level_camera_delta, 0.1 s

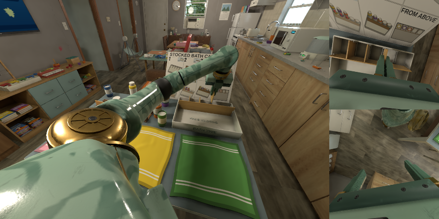R 398 195 -199, 0 100 0, -47 0 88, 110. L 262 315 550, 9 95 31, 97 -1 -24, 3. Base. Head 62 38. Camera 433, 0 61 79, 100 0 0

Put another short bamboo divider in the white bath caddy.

R500500500 L499505500500500500497 B500500500 E500500
